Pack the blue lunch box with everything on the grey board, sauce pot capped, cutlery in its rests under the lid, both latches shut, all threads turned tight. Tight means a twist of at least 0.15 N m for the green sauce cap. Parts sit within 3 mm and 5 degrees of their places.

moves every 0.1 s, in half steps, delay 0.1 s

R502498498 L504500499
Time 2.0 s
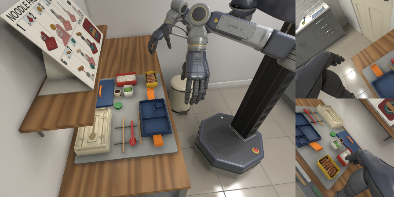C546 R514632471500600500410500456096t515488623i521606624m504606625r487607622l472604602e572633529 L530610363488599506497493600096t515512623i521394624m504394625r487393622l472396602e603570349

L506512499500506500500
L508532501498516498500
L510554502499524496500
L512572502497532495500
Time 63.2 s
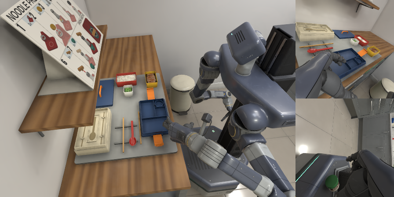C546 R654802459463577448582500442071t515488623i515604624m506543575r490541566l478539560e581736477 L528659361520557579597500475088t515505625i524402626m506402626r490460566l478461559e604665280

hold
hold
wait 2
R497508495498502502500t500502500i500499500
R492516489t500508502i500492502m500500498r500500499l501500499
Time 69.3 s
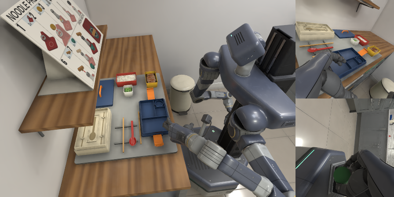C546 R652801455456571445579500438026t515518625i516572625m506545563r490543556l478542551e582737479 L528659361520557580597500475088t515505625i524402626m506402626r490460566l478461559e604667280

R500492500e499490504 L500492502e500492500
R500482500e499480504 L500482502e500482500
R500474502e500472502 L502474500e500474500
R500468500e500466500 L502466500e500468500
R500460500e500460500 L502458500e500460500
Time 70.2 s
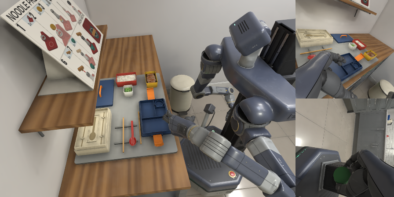C546 R651787455456571445579500438026t515518625i516572625m506545563r490543556l478542551e582724479 L528645361520557580597500475088t515505625i524402626m506402626r490460566l478461559e604653280

R500460500e500460500 L502460500e500460500
R500458502e500460500 L500460500e500460500
R500460502e500460500 L500462502e500460500
R500464500e500460502 L502462502e500462500
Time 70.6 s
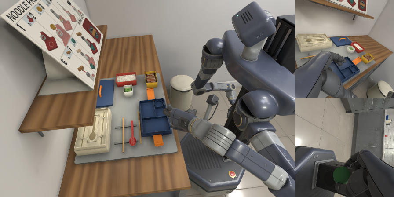C546 R652777455456571445579500438026t516518625i516572625m506545563r490543556l478542551e582715479 L528636361521557579597500475088t515505625i524402626m506402626r490460566l478461559e604644280

R500462500e500460500 L502460500e500462500
R502460500e500460500 L500460500e500460500
R502462500e500460500 L500462500e500460500
R500460502e500460500 L502460502e500460500
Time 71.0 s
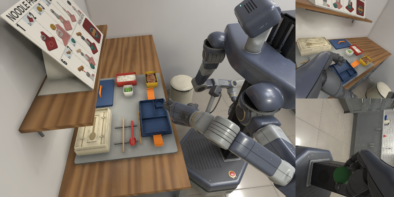C546 R652769455456571444579500438026t516518625i516572625m506545563r490543556l478542551e582707479 L528627361520557579597500475088t515505625i524402626m506402626r490460566l478461559e604635280

R500460502e500460500 L502460502e500460500
R500460500e500460500 L502458502e498460500
R500462500e500460500 L502460500e500462500
R500460500e500460500 L500460500e500460500
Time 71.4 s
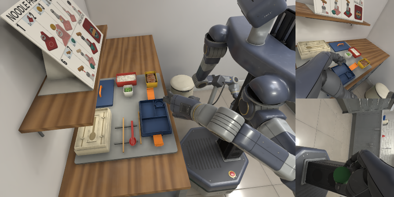C546 R652760455456571445579500438026t517518625i516572625m506545563r490543556l478542551e582698479 L528618361521557579597500475088t515505625i524402626m506402626r490460566l478461559e604626280

R500458500e500460500 L500460500e500460500
R502458500e500460500 L502458502e500460500
R502462500e500460500 L502460502e500460500
R500462500t500522495e500460500 L502460502e500460500
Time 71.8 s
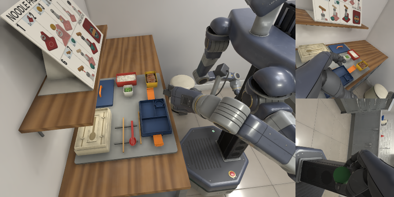C546 R652751455456571445579500438026t517518625i516572625m506545563r490543556l478542551e582689479 L528609361520557580597500475088t515505625i524402626m506402626r490460566l478461559e604617280

R500460500e500460500 L500460500e500460500
R500460500e500460500 L500458500e500460500
R500462502e500460502 L502460500e500462500
R500462502e500460502 L502462502e500462500
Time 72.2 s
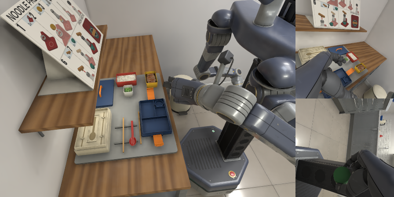C546 R651742455456571445579500438026t515518625i516572625m506545563r490543556l478542551e582680479 L528600361520557580597500475088t515505625i524402626m506402626r490460566l478461559e604608280

R502466502e502460502 L502466502e502464500
R502472500e504460503 L502472502e504466501
R502482500e504472503 L500480500e502478500
R500492500e500488502 L500490500e500490500
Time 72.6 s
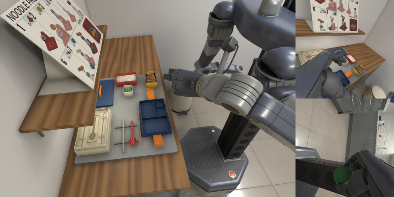C546 R652734455456571444579500438026t515518625i516572625m506545563r490543556l478542551e582671479 L528593361520557579597500475088t515505625i524402626m506402626r490460566l478461559e604600280

hold
hold
hold
R502498502 L502502502
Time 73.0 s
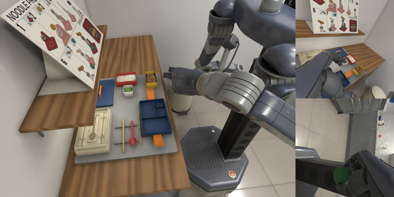C546 R651734455456571445579500438026t515518625i516572625m506545563r490543556l478542551e582669479 L528592361520557580597500475088t515505625i524402626m506402626r490460566l478461559e604599280

R508496513504498501500 L495524503498496500500
R515492531512494500500 L489550506498492502500
R521486556521490497500 L484566510498490502500e516522503
R524482577527488494500 L484572510498488502500
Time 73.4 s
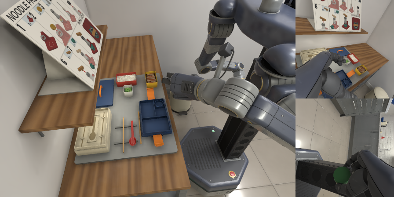C546 R654733460458574448580504441026t515518625i516572625m506545563r490543556l478542551e582669481 L526600362517558580598500479088t515505625i524402626m506402626r490460566l478461559e605602280

R521480586531486495500 L482574509496488501500
R518476590531484497500 L482576509496488501500e510518504
R512474591531482499500 L482576509496486499500e512512502
R506474592529482498500 L482576509496486499500e508512501
